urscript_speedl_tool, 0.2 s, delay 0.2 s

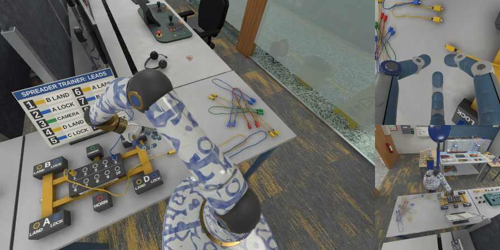R -140 641 377, 70 72 5, -71 70 -7, 24, tips 0 -20 147, 18 10 147, -17 10 146. Base. Camera 1584, 0 81 58, 100 0 0

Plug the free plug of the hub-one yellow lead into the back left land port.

speedl(in_tool([-0.001, 0.101, 0.132, 0.00, 0.00, 0.01]), a=5)
rq_move(212)
set_thumb([0.000, 0.000, 0.000])
set_index([0.000, 0.000, 0.000])
set_middle([0.000, 0.000, 0.000])
set_base([0.000, 0.000, 0.00])
